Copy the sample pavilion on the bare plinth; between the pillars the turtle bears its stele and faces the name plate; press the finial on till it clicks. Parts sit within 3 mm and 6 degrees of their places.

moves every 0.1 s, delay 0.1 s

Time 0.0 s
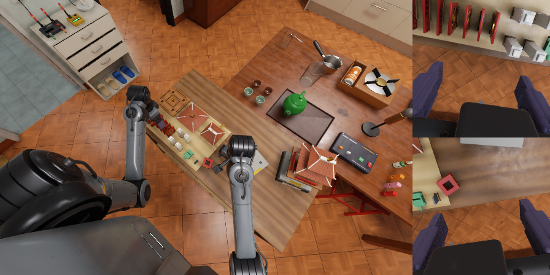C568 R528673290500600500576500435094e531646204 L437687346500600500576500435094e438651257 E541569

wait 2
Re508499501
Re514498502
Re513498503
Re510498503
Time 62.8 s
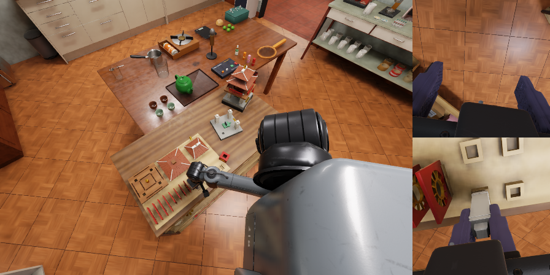C560 R487725301500600499576500565023e570647274 L440689118500600500516500599094e514654165 E420560

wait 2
R500489500
R500479503501500500500
R501480513503501501500
R502485525505502503500
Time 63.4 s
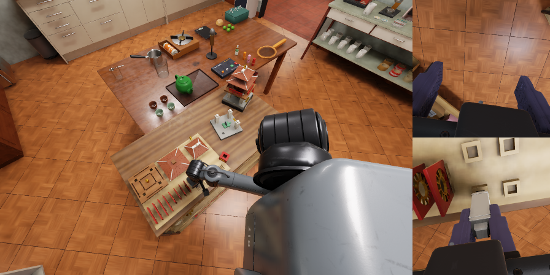C560 R487718305499600503577499564023e572646276 L440689118500600500516500599094e514654165 E420560

R504491539506502504500
R505495550507503504500
R506497555507504504500
R508497556506504503500
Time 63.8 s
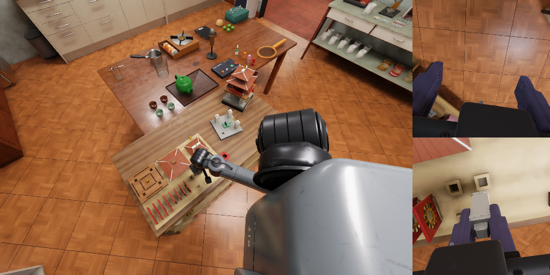C560 R489716324494599511580498561023e570647273 L439689118500600500516500599094e514654165 E420560

R512498555504504502500
R515498553502504501500
R518498552500504501500
R521497551499504500500
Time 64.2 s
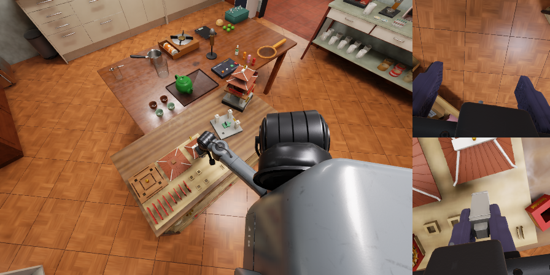C560 R495715348492599514583499556023e555651270 L440689118500600500516500599094e514654165 E420560

R525498548498504499500
R528498547497504498500
R530498545496504498500
R532497544496504497500
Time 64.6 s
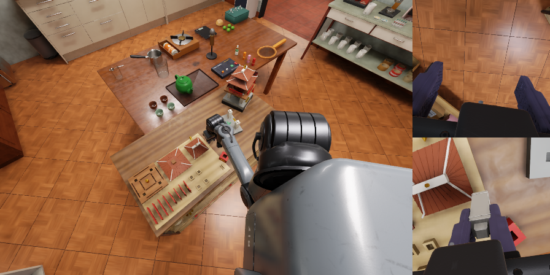C560 R507714369494599510586500551023e540653279 L439689118500600500516500599094e514654165 E420560

R534498542495504497500
R535500539495504497500
R531504534495503497500
R525510526496503497500
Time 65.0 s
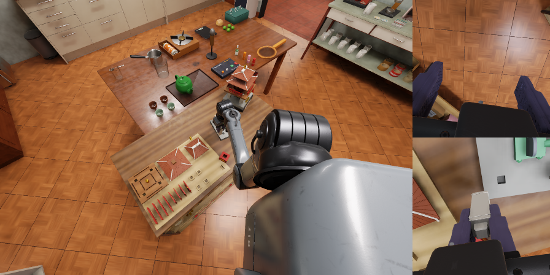C560 R523715388499600501589500545023e537653297 L440689118500600500516500599094e514654165 E420560

R514513515
R505514505
R501509500500500500500
hold
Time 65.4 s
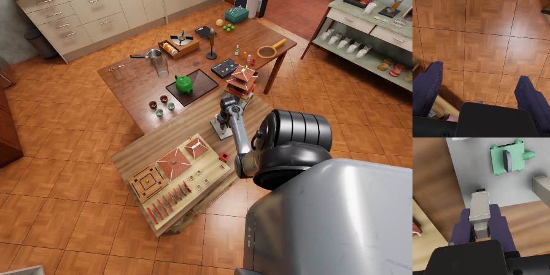C560 R525720391500600500590500544023e539652303 L439689118500600500516500599094e514654165 E420560

hold
hold
hold
R500504500
R500507500
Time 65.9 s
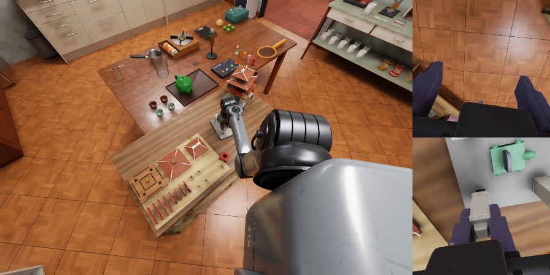C560 R525720391500600500590500544023e539652303 L440689118500600500516500599094e514654165 E420560

R500506500
R500505500
R500505500
R500504500
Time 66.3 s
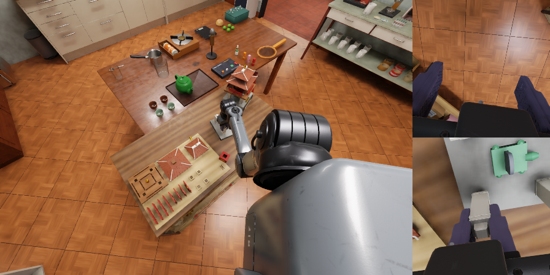C560 R525723391500600500590500544023e539652303 L440689118500600500516500599094e514654165 E420560

R500504499
R500504499
R500503499
hold
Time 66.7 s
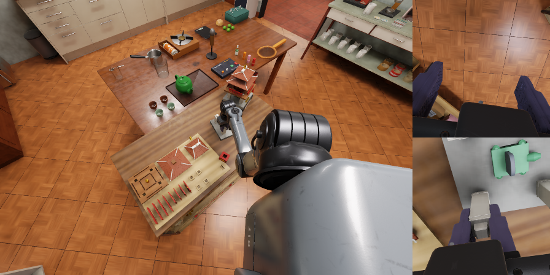C560 R525725391500600500590500544023e540652303 L440689118500600500516500599094e514654165 E420560

R500501500
hold
R500500500500500500515
hold
hold
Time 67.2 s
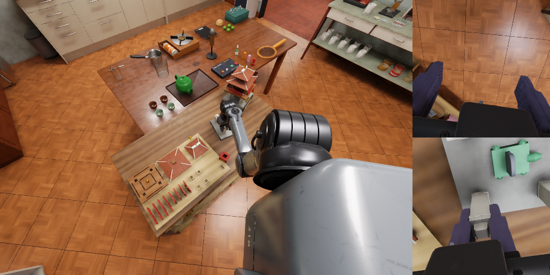C560 R525725391500600500590500544027e540652304 L440689118500600500516500599094e514654165 E420560

hold
hold
hold
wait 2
R500487500
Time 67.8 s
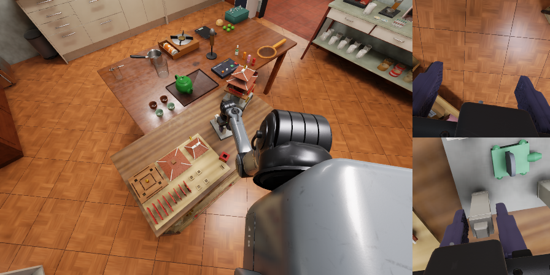C560 R525725391500600500590500544038e540652304 L440689118500600500516500599094e514654165 E420560

R499474500
R498470499
R494473496
R482482487499499500500
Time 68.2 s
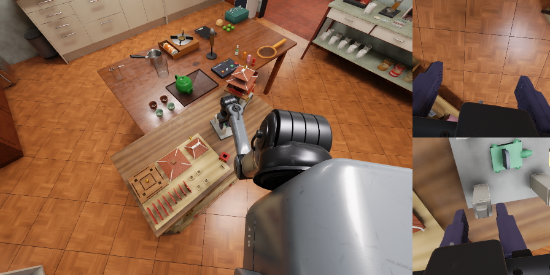C560 R524713390500600501590500544038e537652301 L440689118500600500516500599094e514654165 E420560

R469492477499498500500
R460499471500497500500
R458503468500497500500
R457503468500497500500
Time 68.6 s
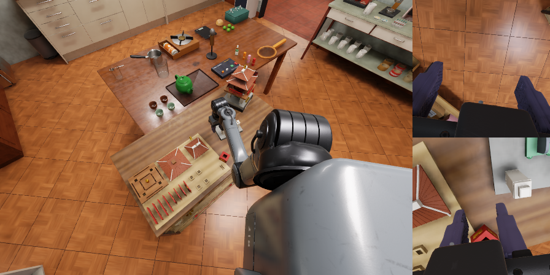C560 R508711378500600500588500547038e536653292 L440689118500600500516500599094e514654165 E420560

R456503468
R457504469499498500500
R457504469499497500500
R457503469500497501500
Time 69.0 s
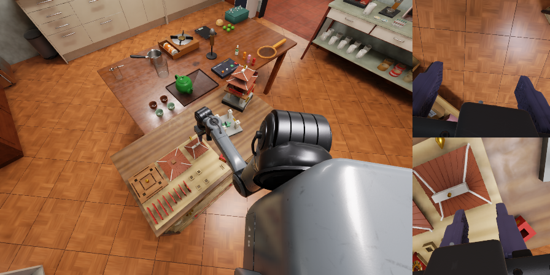C560 R486713362501600500586499551038e537654287 L439689118500600500516500599094e514654165 E420560

R457503468500497501500
R456503468500497500500
R456503469500497500500
R457503469500497501500
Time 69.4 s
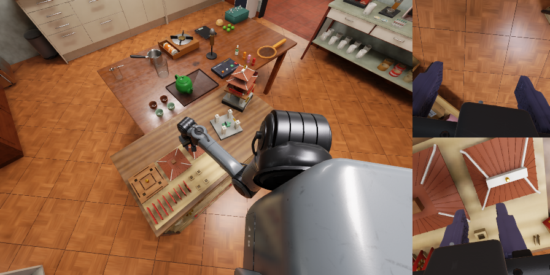C560 R467714347501600500583499555038e536654288 L439689118500600500516500599094e514654165 E420560

R457503468499497501500
R457503468
R456503469500498500500
R456503468500497500500
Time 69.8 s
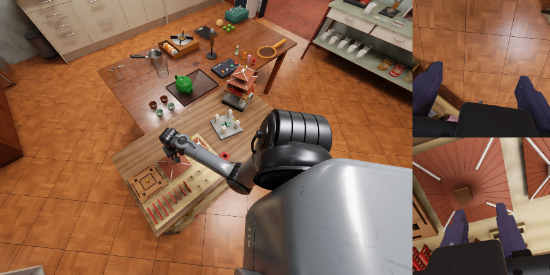C560 R451716334501600500582499558038e529653291 L439689118500600500516500599094e514654165 E420560

R456503468500497501500
R457503468500497501500
R457503468500497500500
R457503469500497500500
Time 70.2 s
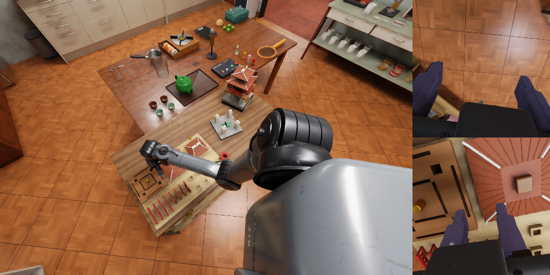C560 R431717320501600500579499561038e517650293 L440689118500600500516500599094e514654165 E420560

R458504469499497501500
R464509473499498501500
R472514479500498500500e471487502
R484515489
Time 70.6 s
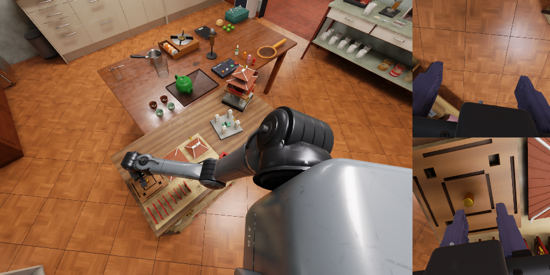C560 R414722307501600500576499565038e502645292 L439689118500600500516500599094e514654165 E420560

R494514497
R500509499
hold
R500500500
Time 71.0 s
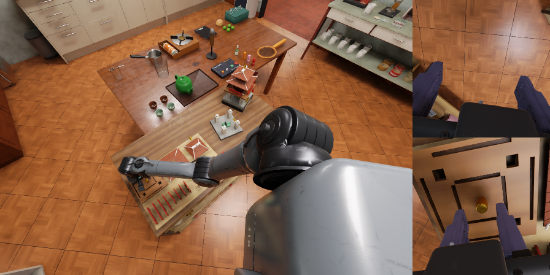C560 R414725306500600500576500564038e499644293 L439689118500600500516500599094e514654165 E420560

hold
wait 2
R500511501
R501522501
R501522501
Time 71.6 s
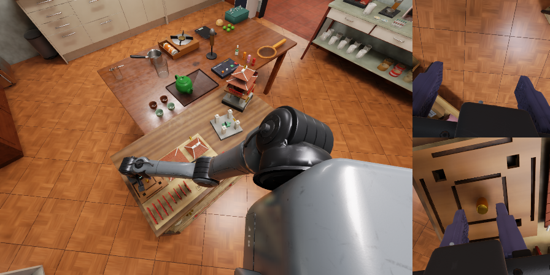C560 R414729307500600500576500564038e497643293 L439689118500600500516500599094e514654165 E420560

R500516500
R500508500
hold
R500500500
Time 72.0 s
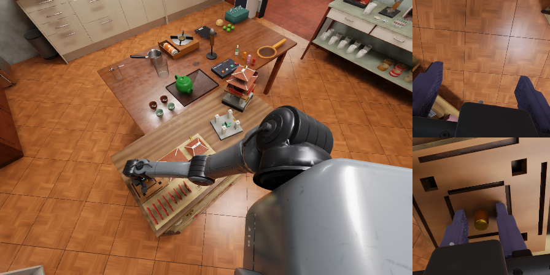C560 R414735307500600500576500564038e495641293 L439689118500600500516500599094e514654165 E420560

hold
R499500500500500500462
hold
hold
hold
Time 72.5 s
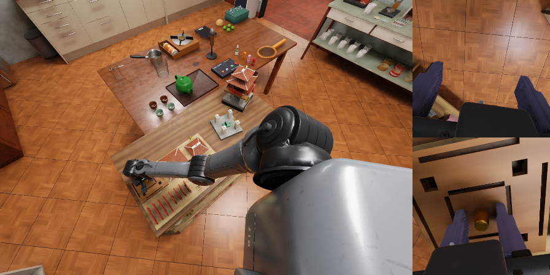C560 R414735307500600500576500564024e495641293 L439689118500600500516500599094e514654165 E420560

hold
hold
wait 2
R501489501
R503478503
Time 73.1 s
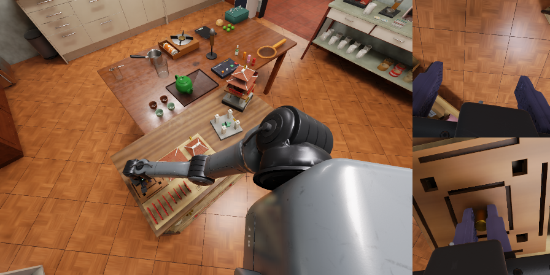C560 R414734307501600500576500564017e496642293 L439689118500600500516500599094e514654165 E420560

R512473511500501500500
R522474519500502500500
R532480527500502500500
R537487531500502500500
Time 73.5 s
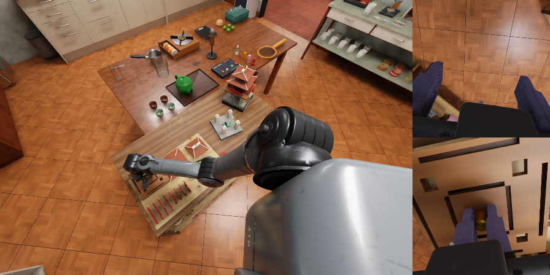C560 R421723313500600500578500563017e509648293 L440689118500600500516500599094e514654165 E420560

R540491533500502500500
R540493533500503499500
R539494533500503499500
R539493533500502500500
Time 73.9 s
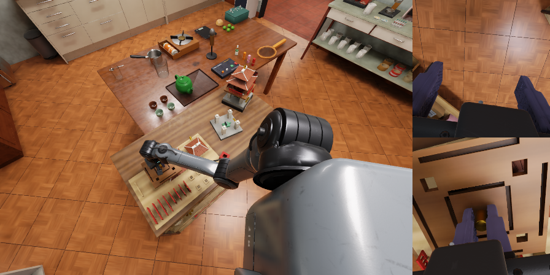C560 R439719328500600500580500560017e523652293 L440689118500600500516500599094e514654165 E420560

R540493534500502500500
R539494533500502500500
R539494533500503499500
R539493534500503499500
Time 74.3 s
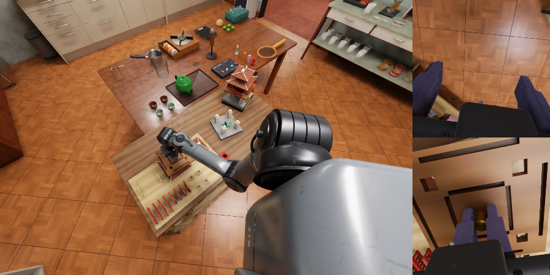C560 R456716343500600499582501558017e530653291 L440689118500600500516500599094e514654165 E420560

R539493534500502500500
R539493533500502500500
R540494533501503500500
R540493534
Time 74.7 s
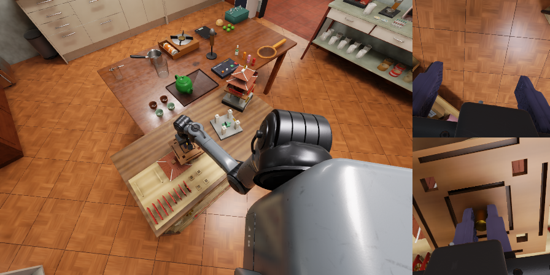C560 R474713358500600499584501554017e533653291 L440689118500600500516500599094e514654165 E420560

R540493534500502499500
R539493534500503499500
R539493534500503500500
R539493533500502500500
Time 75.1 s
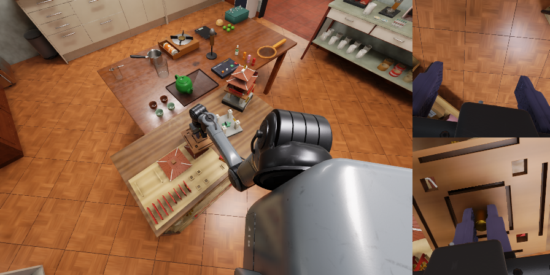C560 R494710375500600499586501551017e532653295 L440689118500600500516500599094e514654165 E420560

R539493533501502500500
R539492533501503499500
R540492534
R540493534500502500500
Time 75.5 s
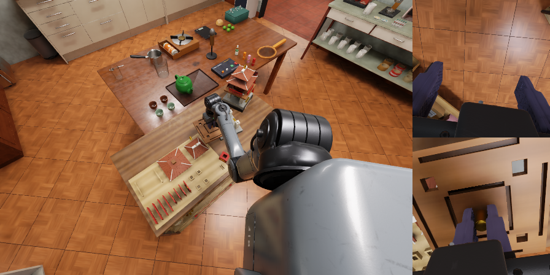C560 R509708388500600500588500548017e533651304 L440689118500600500516500599094e514654165 E420560

R540494533500503500500
R538495532
R533501528501502500500
R525507522
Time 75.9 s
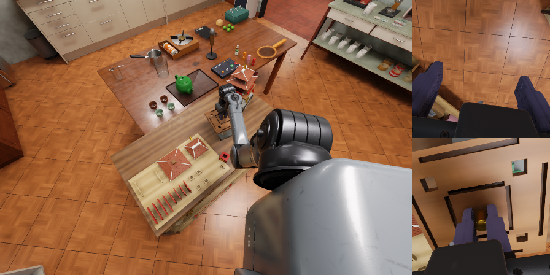C560 R527706405500600500589501545017e536648316 L440689118500600500516500599094e514654165 E420560

R514512511500501499500
R505512504
R500508500
hold
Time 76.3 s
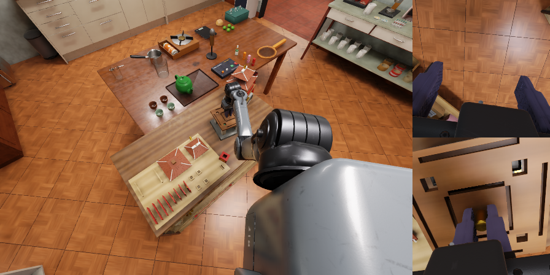C560 R531711408500600500590500544017e539647319 L439689118500600500516500599094e514654165 E420560

hold
R500499500
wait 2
R500503500
R500506500
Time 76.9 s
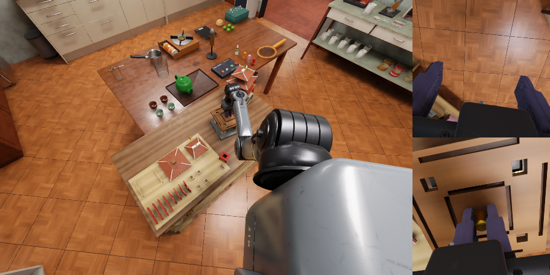C560 R531711408500600500590500544017e539647319 L440689118500600500516500599094e514654165 E420560

R500505500
R500504501
R500504500
R500504500
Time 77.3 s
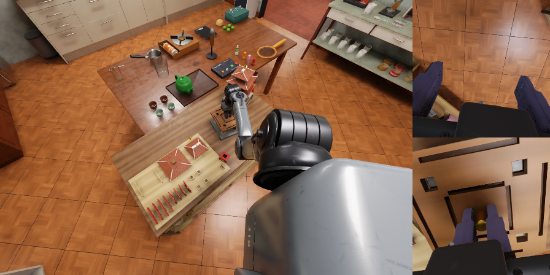C560 R531714408500600500590500544017e539647319 L440689118500600500516500599094e514654165 E420560

R500504500
R500503500
R500502500
hold
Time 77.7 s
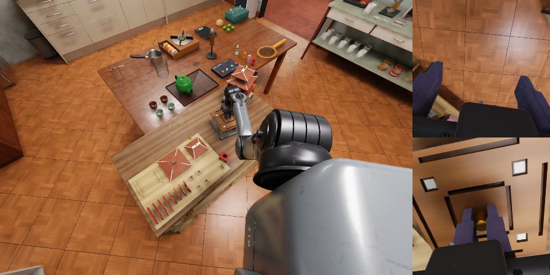C560 R531715408500600500590500544017e540647319 L440689118500600500516500599094e514654165 E420560

hold
R500501500500500500515
hold
hold
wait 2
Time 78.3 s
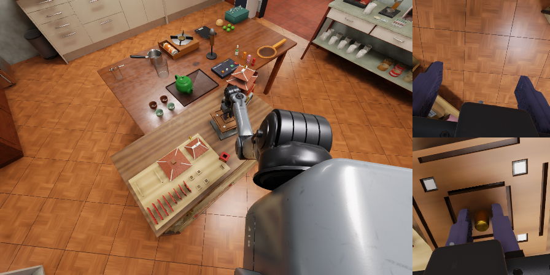C560 R531716408500600500590500544032e540647319 L440689118500600500516500599094e514654165 E420560

hold
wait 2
R500492500
R500484500
R500479500
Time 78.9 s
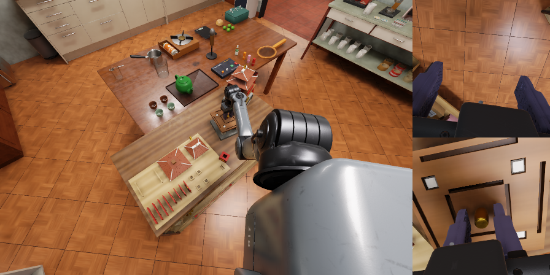C560 R531711408500600500590500544032e539647319 L439689118500600500516500599094e514654165 E420560

R500480500
R499488500
R500496500
hold
